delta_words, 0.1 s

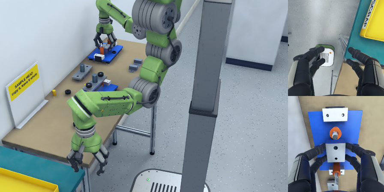R -204 904 1790, 0 100 0, 94 0 -33, 43, tips 19 -30 146, 18 29 146, -18 29 146, -18 -29 146. L -166 850 806, 0 100 0, -99 0 17, 60, tips 18 38 147, 18 -38 147, -18 -38 147, -18 38 147. Base. Camera 1836, 1 57 82, 100 -2 0

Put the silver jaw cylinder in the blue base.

R down 2 tipaway 0 open 1t500499500i500501500m500501500r500499500 L right 0 open 1i500500500m500500500r500500500
